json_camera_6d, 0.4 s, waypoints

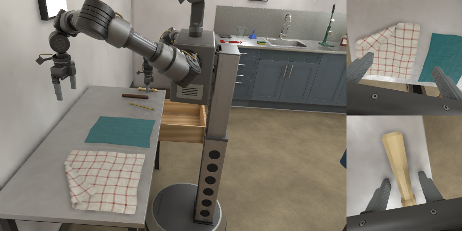R -203 -205 2063, -6 88 48, 9 -47 88, 53. L -449 -101 1083, -6 88 48, 13 -47 87, 110. Base. Camera 1631, 5 -88 -48
{"right": {"position": [-0.203, -0.205, 2.063], "rotation": [-0.995, -0.091, 0.049, 0.087, -0.473, 0.877], "gripper": 0.053}, "left": {"position": [-0.449, -0.101, 1.083], "rotation": [-0.990, -0.110, 0.086, 0.128, -0.470, 0.873], "gripper": 0.110}, "base": [0.000, 0.000, 0.000]}

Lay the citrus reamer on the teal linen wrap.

{"right": {"position": [-0.203, -0.203, 2.064], "rotation": [-0.995, -0.090, 0.050, 0.087, -0.473, 0.877], "gripper": 0.013}, "left": {"position": [-0.445, -0.096, 1.089], "rotation": [-0.985, -0.126, 0.117, 0.162, -0.466, 0.870], "gripper": 0.110}, "base": [0.000, 0.000, 0.000]}
